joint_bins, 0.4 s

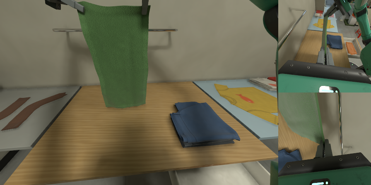R joints 138 17 -92 67 95 -92 -41, 656 -82 1334, 67 0 -74, 74 0 67, 3. L joints 137 29 -121 48 4 88 112, 658 170 1335, -1 -90 -44, -100 4 -7, 3. Torso joints 461. Base. Head -6 34. Camera 143 -8 1269, 82 -8 -57, -10 -99 0

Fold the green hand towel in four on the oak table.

128 128 128 128 128 128 128 9 128 128 128 128 128 128 128 9 128 128 128 128 128 128
